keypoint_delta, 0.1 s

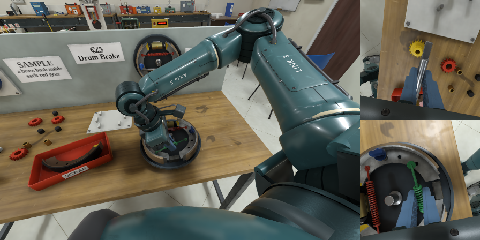R -27 359 271, 38 92 10, 21 2 -98, 11. L -590 283 182, 0 100 0, -20 0 98, 10. Base. Head -29 43. Camera 436, 0 68 73, 100 0 0

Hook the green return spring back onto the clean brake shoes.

R511501503483508484478507505 L500500500502500490498500510 E501500
